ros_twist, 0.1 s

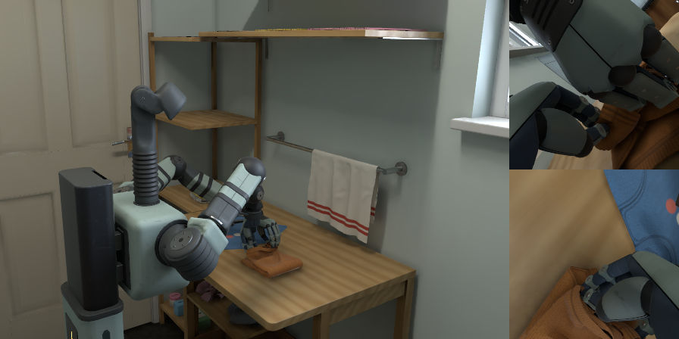R 450 79 44, -10 -53 -84, 16 83 -54, 0, tips 16 44 101, 20 50 107, 4 42 104, -10 39 102. L 536 77 46, 4 -52 -85, -7 85 -53, 0, tips 14 -39 101, 18 -49 106, 5 -48 105, -11 -41 103. Base. Camera -437 -1176 726, 56 79 -25, 82 -58 1

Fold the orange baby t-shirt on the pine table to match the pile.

right_twist: {linear: {x: 0.003, y: 0.015, z: -0.001}, angular: {x: 0.00, y: 0.00, z: 0.00}}
right_gripper: {position: 0.000}
right_thumb: {thumb_x: -0.005, thumb_y: -0.013, thumb_z: 0.021}
right_index: {index_x: -0.005, index_y: 0.009, index_z: 0.006}
right_middle: {middle_x: 0.000, middle_y: 0.000, middle_z: 0.000}
right_ring: {ring_x: 0.000, ring_y: 0.011, ring_z: 0.000}
left_twist: {linear: {x: -0.007, y: 0.014, z: -0.009}, angular: {x: 0.07, y: -0.01, z: 0.00}}
left_gripper: {position: 0.000}
left_thumb: {thumb_x: -0.004, thumb_y: 0.001, thumb_z: 0.012}
left_index: {index_x: -0.003, index_y: -0.010, index_z: 0.002}
left_middle: {middle_x: 0.000, middle_y: 0.000, middle_z: 0.000}
left_ring: {ring_x: 0.000, ring_y: 0.000, ring_z: 0.000}
cmd_vel: {linear: {x: 0.000, y: 0.000}, angular: {z: 0.00}}
